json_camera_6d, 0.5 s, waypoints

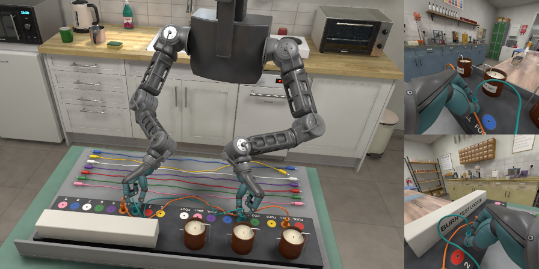R -220 232 1073, 6 100 -6, -96 4 -27, 0, tips 18 38 124, 16 60 125, 6 45 63, -10 43 55. L 133 260 1052, -34 94 0, -81 -29 51, 0, tips 17 -36 124, 16 -58 125, 7 -45 62, -10 -43 56. Base. Camera 899, 3 -81 -59
{"right": {"position": [-0.220, 0.232, 1.073], "rotation": [0.265, -0.072, -0.961, -0.962, 0.042, -0.269], "gripper": 0.000, "thumb": [0.018, 0.038, 0.124], "index": [0.016, 0.060, 0.125], "middle": [0.006, 0.045, 0.063], "ring": [-0.010, 0.043, 0.055]}, "left": {"position": [0.133, 0.260, 1.052], "rotation": [-0.476, -0.170, -0.863, -0.811, -0.295, 0.505], "gripper": 0.000, "thumb": [0.017, -0.036, 0.124], "index": [0.016, -0.058, 0.125], "middle": [0.007, -0.045, 0.062], "ring": [-0.010, -0.043, 0.056]}, "base": [0.000, 0.000, 0.000]}

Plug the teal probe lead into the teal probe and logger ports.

{"right": {"position": [-0.219, 0.230, 1.070], "rotation": [0.264, -0.071, -0.962, -0.963, 0.044, -0.267], "gripper": 0.000, "thumb": [0.016, 0.036, 0.123], "index": [0.016, 0.058, 0.124], "middle": [0.006, 0.044, 0.070], "ring": [-0.010, 0.041, 0.063]}, "left": {"position": [0.132, 0.258, 1.052], "rotation": [-0.475, -0.173, -0.863, -0.811, -0.294, 0.506], "gripper": 0.000, "thumb": [0.016, -0.036, 0.123], "index": [0.016, -0.057, 0.124], "middle": [0.006, -0.044, 0.069], "ring": [-0.010, -0.041, 0.063]}, "base": [0.000, 0.000, 0.000]}
